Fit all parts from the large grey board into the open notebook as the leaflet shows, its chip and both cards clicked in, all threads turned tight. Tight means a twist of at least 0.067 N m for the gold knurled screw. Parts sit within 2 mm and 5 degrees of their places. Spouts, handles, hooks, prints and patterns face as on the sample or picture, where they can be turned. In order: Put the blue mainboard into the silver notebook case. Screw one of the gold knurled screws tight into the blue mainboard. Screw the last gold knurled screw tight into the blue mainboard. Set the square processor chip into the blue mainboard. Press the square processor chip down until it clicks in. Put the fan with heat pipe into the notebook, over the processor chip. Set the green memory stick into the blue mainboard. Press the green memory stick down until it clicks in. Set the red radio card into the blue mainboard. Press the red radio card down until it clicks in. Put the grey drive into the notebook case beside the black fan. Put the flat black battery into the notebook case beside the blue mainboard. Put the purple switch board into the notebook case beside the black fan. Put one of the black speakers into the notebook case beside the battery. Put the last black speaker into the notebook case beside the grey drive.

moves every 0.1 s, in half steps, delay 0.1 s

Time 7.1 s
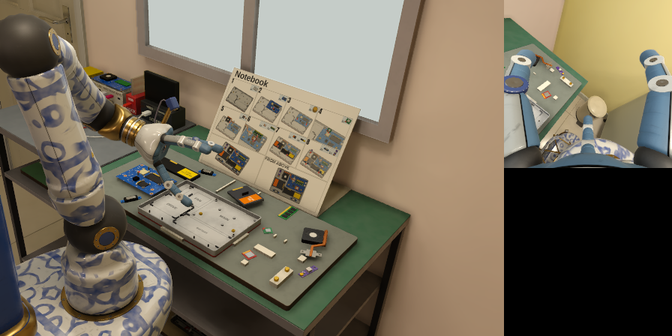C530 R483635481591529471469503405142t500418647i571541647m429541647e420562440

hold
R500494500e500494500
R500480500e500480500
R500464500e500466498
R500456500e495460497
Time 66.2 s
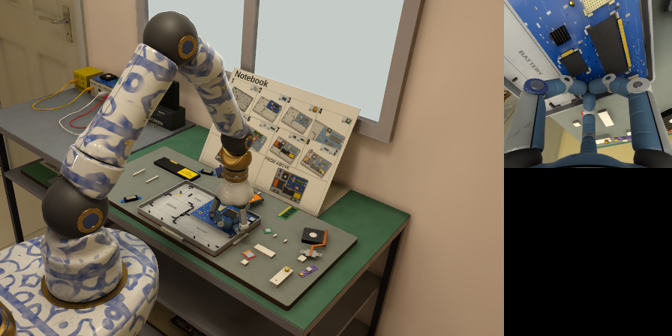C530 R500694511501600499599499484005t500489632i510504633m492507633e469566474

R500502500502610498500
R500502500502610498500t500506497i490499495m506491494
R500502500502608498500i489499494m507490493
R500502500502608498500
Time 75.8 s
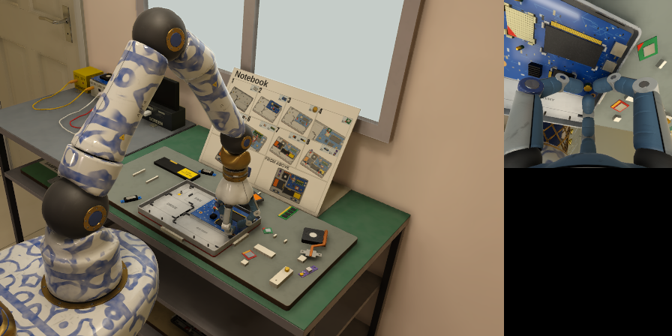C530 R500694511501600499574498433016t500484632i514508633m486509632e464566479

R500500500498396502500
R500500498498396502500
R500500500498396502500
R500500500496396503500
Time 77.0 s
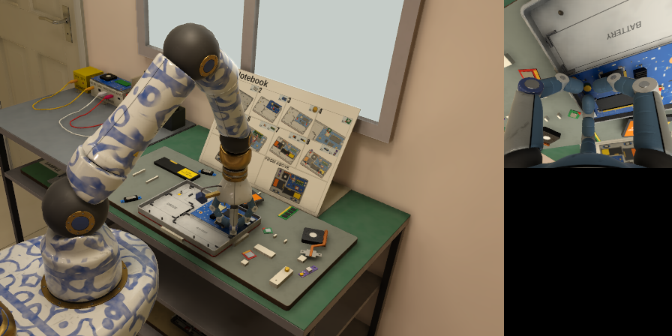C530 R500694511501600498488502599016t500484632i514508633m486509632e480568464

R500500500498394502500
R500500500498394502500
R500500500498396502500
R500500500498396502500e530518472
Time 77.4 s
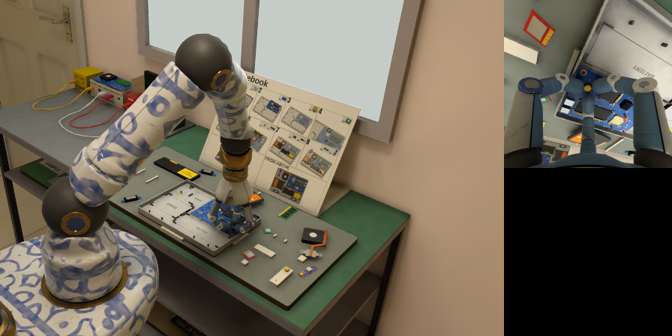C530 R500694511501600498420502560016t500484632i514508633m486509632e485571459

R500500500498396502500
R500500500498396502500
R500502498498396500500
R500502500498396500500
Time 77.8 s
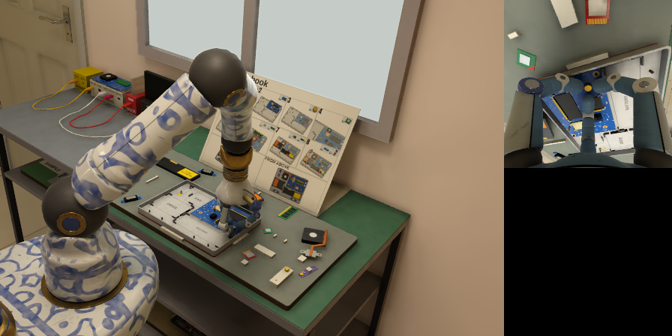C530 R500694511501600498401500483016t500484632i514508633m486509632e491575453

R500502500498396502500e530528472
R500502500498402502500
R500502500500440502500
R498502500500480500500
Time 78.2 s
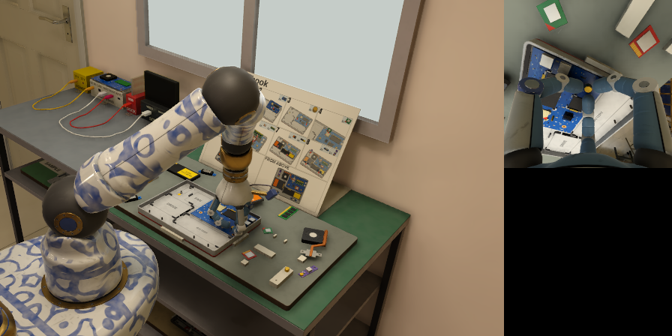C530 R500694510501600498438499421016t500484632i514508633m486509632e497580448

hold
hold
Rt500503500i498499500m502498500
Rt500505500i496498500m504497500
Ri496498500
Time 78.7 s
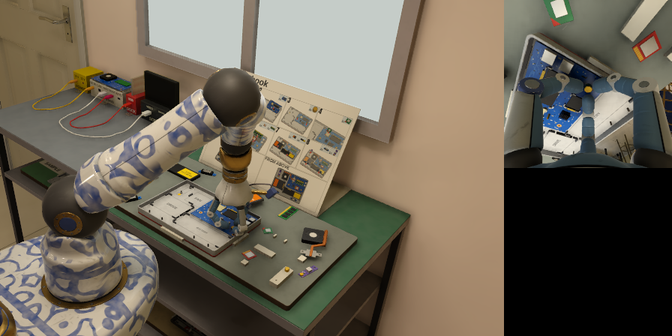C530 R500694510501600498441499419015t500485632i514508633m486508632e498581448

Rt500504500i496498500m504498500
Rt500499500i496497500m504498500
Ri500500499m504498500
Rt500504498i495497496m504497497
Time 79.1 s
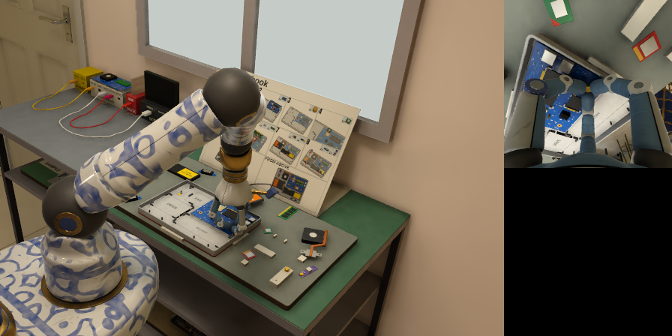C530 R500694510501600498441499419007t500488633i510506634m491505633e498581448

hold
Rt500504498
hold
R500500500500506500500m504498497
R500500498500542500500
R502500498502580500500
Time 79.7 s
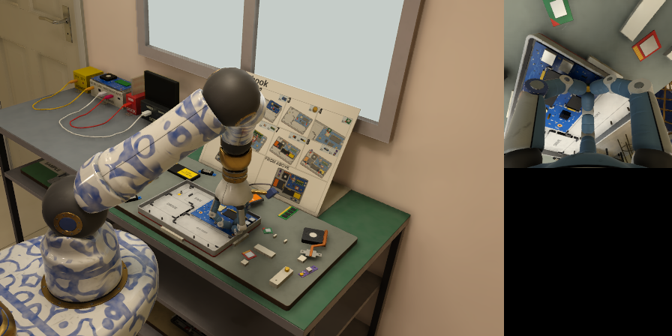C530 R500694511501600498440499420006t500489632i510506633m491505632e497581448

R502500500502596500500
R502500500502600498500
R500502500502600498500i493500497m502496497
R500502500502598500500m503494497
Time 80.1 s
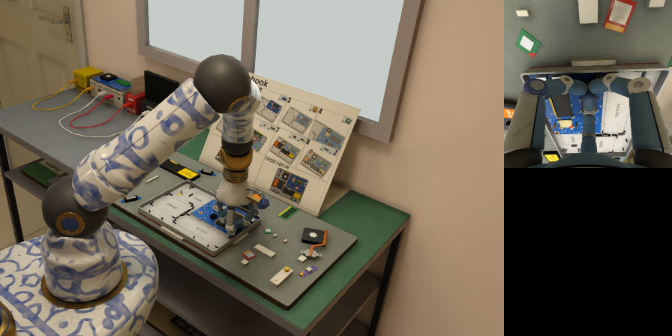C530 R500694510501600498403500476006t500490632i511504632m492507632e493576452

R500502500502598500500t500503498i492500496m503494496e481486520
R500502500500598498500t500504498i491500496m504493496
R500502500500596498500
R500502500502598498500t500505497i490500495m505492495
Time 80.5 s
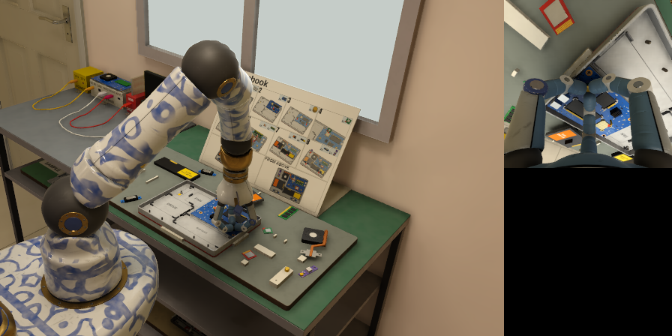C530 R500694510501600498413501549006t500489632i511504632m492507632e487572457

R500502500502598500500
R500502500502598500500t500506496i489500494m506491494
R500502500502598498500t500507496i488500493m506490493
R500502500500594498500
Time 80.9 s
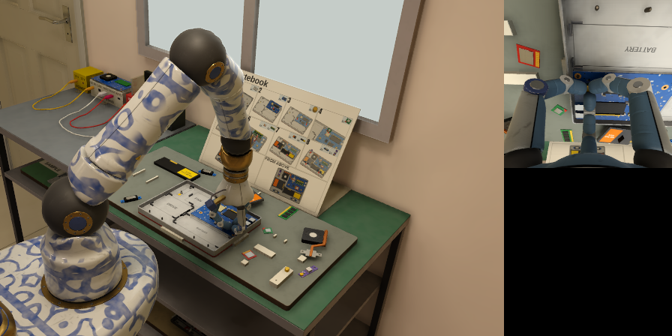C530 R500694510501600499470501595005t500489632i510504632m492507632e482569462

R500502500500570500500t500508495i487499492m508489492
R500502502502542500500i486499491m508489491
R500502500500520500500
R500502500t500509494i485498490m509488490
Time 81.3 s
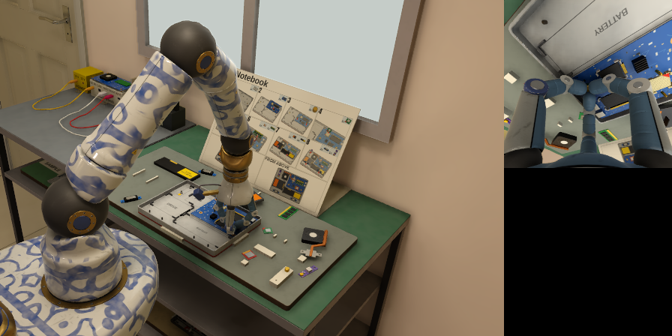C530 R500694510501600499523501597005t500489632i510504632m492507632e478568466

R500502500500500500500
Rt500510493i483498489m510487489
Rt500508495i487498492m509492492
Rt500503498i495499497m503496497
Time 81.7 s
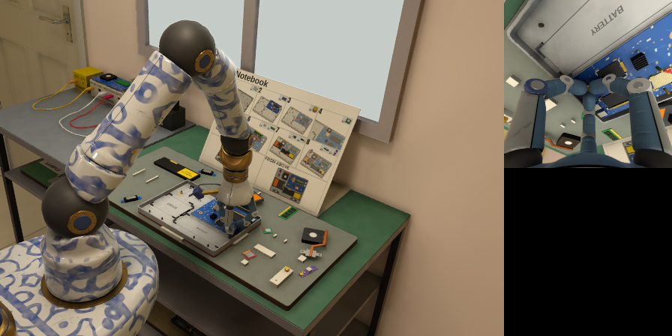C530 R500694510501600499526501597005t500490632i510504632m492507632e478568466

Rt500499500i501500500m499500500
Rt500498500i501501500m499501500
Rt500497500i502501500m498501500
Rt500497500i503502500m497502500
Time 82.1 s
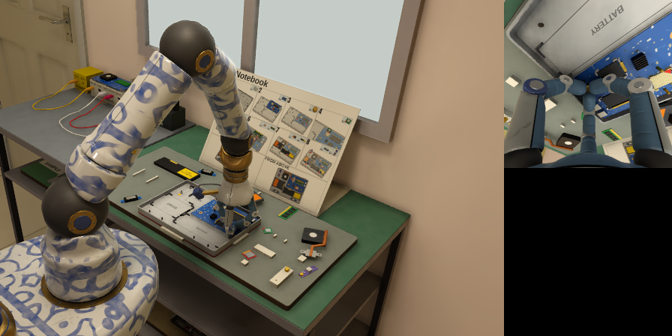C530 R500694510501600499526501597007t500488632i511505632m491507632e478568466

Rt500496500i504503500m495502500
hold
Ri502502501
Rm498500501
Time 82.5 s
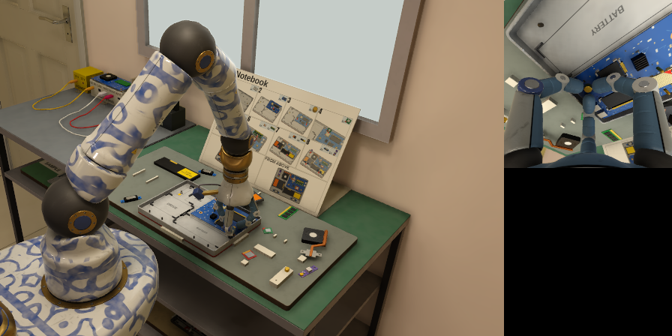C530 R500694510501600499526501597016t500484632i515507632m487509632e478568466

Rt500499500
hold
R500498500
R500490500
R500482500
R500478500
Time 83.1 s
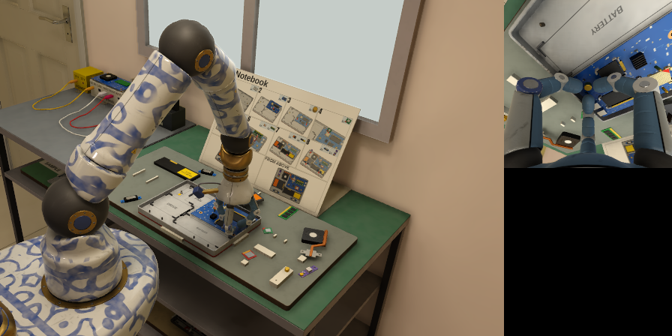C530 R500693510501600499525501597018t500483632i515508633m486509633e477567466

R500478500
R500486500
hold
hold
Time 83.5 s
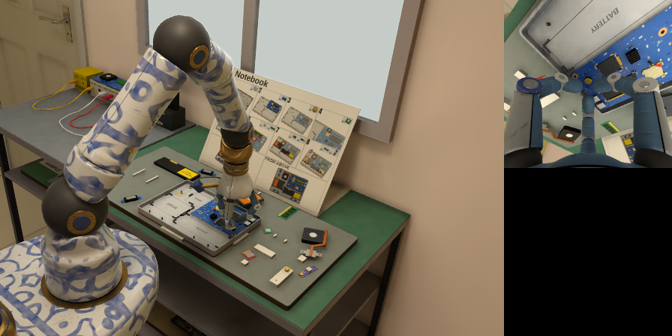C530 R500689510501600499525501597018t500483632i515508633m486509633e476565464

R508496490500494500500e510502486
R521494478500484500500e514500473
R537496459500474502500e516500465
R551498444500464502500e523504455
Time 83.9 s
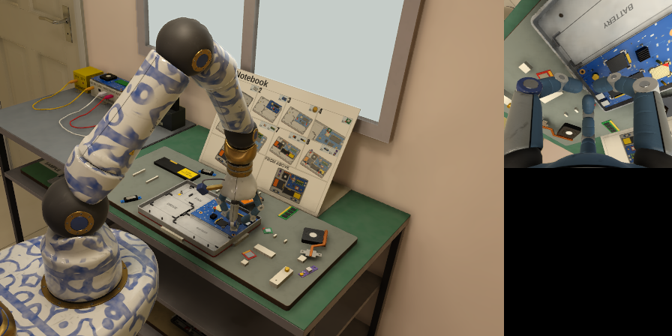C530 R504689507501600499517501599018t500483632i515508633m486509633e477565461

R561500432500458500500
R566500427500454500500
R566500427500452502500
R566500427500452502500
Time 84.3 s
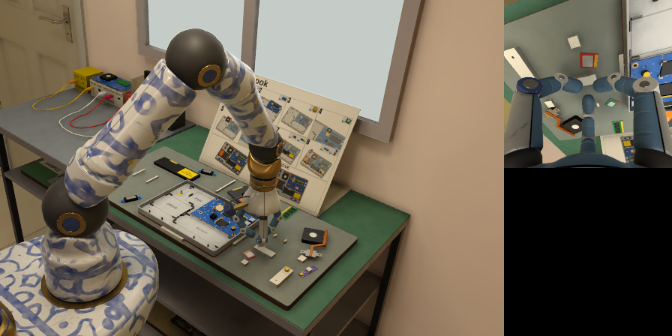C530 R518688493500600500484500599018t500483632i515508633m486509633e483567450

R563500432500454500500
R556500437500460500500
R541500454500470500500
R525500471498480498500
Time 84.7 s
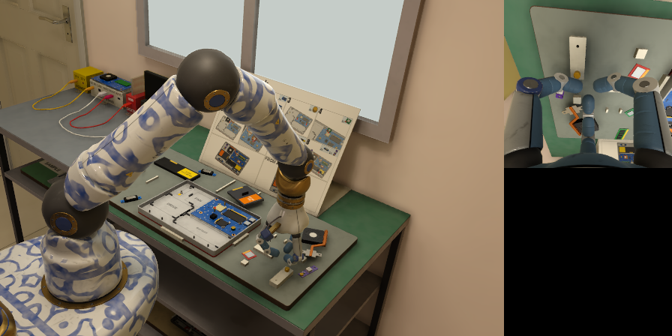C530 R531688479499600501453499589018t500483632i515508633m486509633e488570437

R514500485498490498500
hold
R500500500
hold
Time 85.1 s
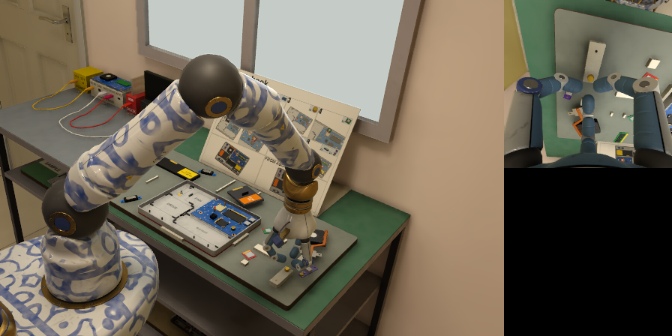C530 R533689476499600500447500585018t500483632i515508633m486509633e490572435

R500502500
R496510501
R494520501502500500500
R494524503
